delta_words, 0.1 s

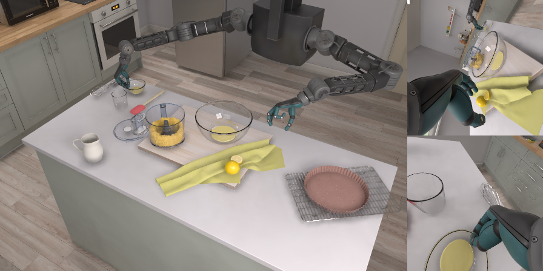R -464 1139 1861, 39 91 -12, -92 37 -15, 0, tips 15 39 124, 18 53 125, 4 50 125, -11 42 119. L 305 981 1266, -30 84 -45, 92 13 -38, 54, tips 14 -12 124, 24 -81 125, 6 -81 126, -10 -40 66. Base. Camera 1180, -1 63 77, 100 2 0

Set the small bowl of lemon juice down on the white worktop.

R left 1 down 5 tipright 2 open 1t503527487i502486494m501487492r500499500 L right 0 open 1t500500500i500500500m500500500r500500500 B500500500
